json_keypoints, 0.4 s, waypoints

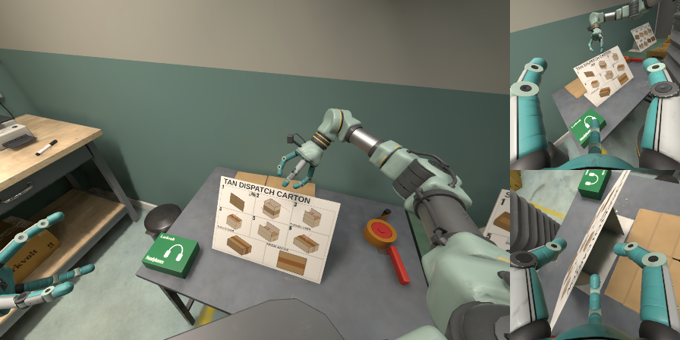R 548 -288 294, -8 64 -76, 70 -51 -51, 73, tips 0 -55 147, 34 20 147, -34 20 147. L 394 257 380, 30 -95 -8, -91 -31 27, 142, tips 0 82 147, 71 -41 147, -71 -41 147. Base. Head -18 40. Camera 106 -26 760, 73 -24 -65, -31 -95 0
{"right": {"points": [557.7, -365.8, 384.8, 515.8, -264.7, 317.1, 580.5, -312.3, 270.0], "thumb": [0.0, -54.5, 146.6], "index": [34.2, 19.9, 146.7], "middle": [-34.2, 19.9, 146.7]}, "left": {"points": [358.4, 371.0, 389.9, 320.3, 231.9, 401.9, 467.9, 281.9, 357.6], "thumb": [0.0, 82.0, 146.6], "index": [71.1, -41.0, 146.5], "middle": [-71.1, -41.1, 146.5]}, "base": [0.0, 0.0, 0.000], "head": [-0.314, 0.698]}

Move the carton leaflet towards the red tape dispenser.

{"right": {"points": [544.8, -320.2, 330.2, 502.9, -219.1, 262.4, 567.8, -266.9, 215.2], "thumb": [0.0, -54.7, 146.8], "index": [34.2, 20.1, 146.6], "middle": [-34.2, 20.1, 146.6]}, "left": {"points": [359.4, 370.9, 389.6, 321.3, 231.7, 401.6, 468.9, 281.8, 357.3]}, "base": [0.0, 0.2, 0.000]}
